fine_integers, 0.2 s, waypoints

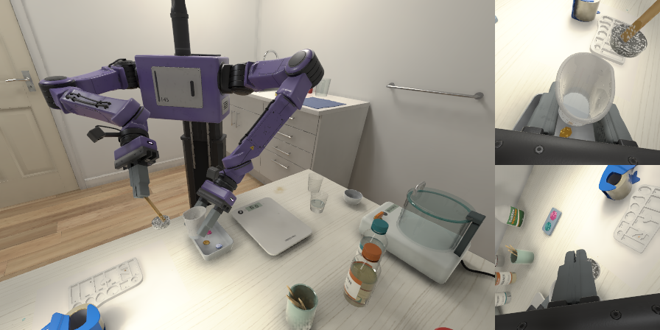R 598 115 948, 62 41 -67, 4 -87 -49, 1. L 559 223 828, 70 -38 -60, -48 -88 0, 40. Camera 984 427 1243, -88 -15 -45, -18 98 2
59786,11503,94833,-24821,1797,-8869,82,55910,22341,82812,25450,-6472,12780,4024

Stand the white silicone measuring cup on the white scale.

56922,15395,93215,-24815,1794,-8878,0,52943,27107,82592,26702,-3878,13406,3983
